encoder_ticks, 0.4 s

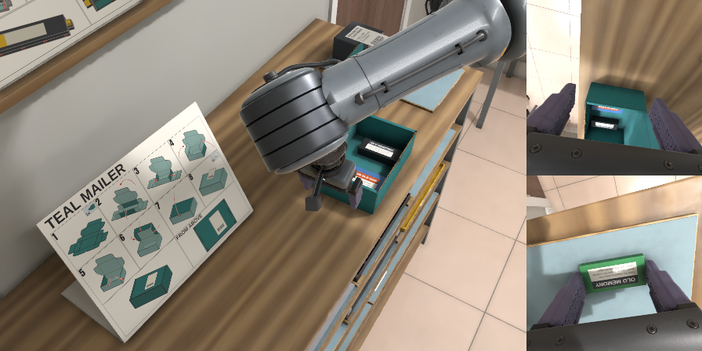R joints 47 59 -106 65 -32 0 12, 341 -529 875, 1 0 -100, -100 5 -1, 75. L joints 74 64 -126 120 -32 -16 44, 282 230 1032, 1 -34 -94, 100 4 0, 94. Torso joints 699. Base. Camera -25 941 1872, 38 -58 -72, -84 -55 -1
2588,2719,837,2786,1679,2052,2189,75,2894,2771,618,3419,1685,1872,2549,94,699,0,0,2048

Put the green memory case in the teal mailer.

2622,2774,847,2867,1641,2025,2189,65,2893,2770,618,3419,1686,1871,2549,94,699,0,0,2048
